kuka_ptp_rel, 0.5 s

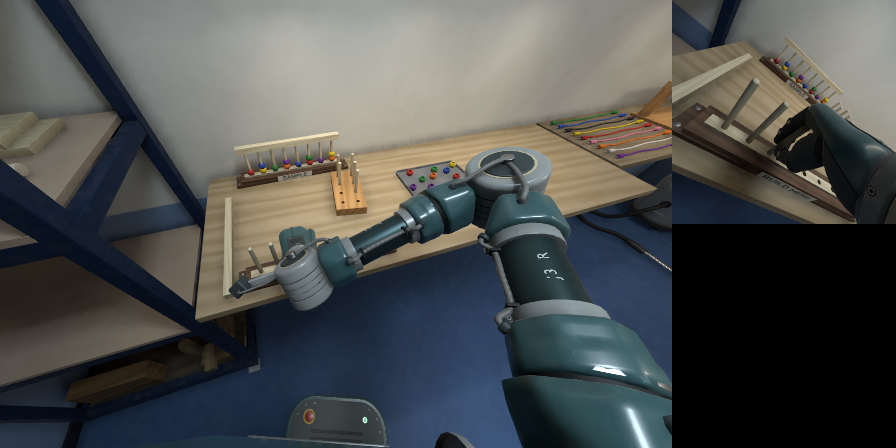R joints 91 14 -110 127 27 -85 105, 426 120 948, 25 7 -96, 91 32 26, 1, tips 15 38 124, 24 56 126, 7 52 125, -10 41 59, -22 41 54. Torso joints 702. Base. Camera 130 2 1420, 65 3 -76, 5 -100 0

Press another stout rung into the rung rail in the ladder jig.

PTP_REL {A1 -3.63, A2 -0.65, A3 -2.81, A4 -2.06, A5 -5.04, A6 0.50, A7 0.99}
GRIP(3.5)
SET_thumb({thumb_x -0.1, thumb_y -6.1, thumb_z 0.5})
SET_index({index_x 0.9, index_y 5.1, index_z 0.8})
SET_middle({middle_x -0.3, middle_y 1.1, middle_z 0.5})
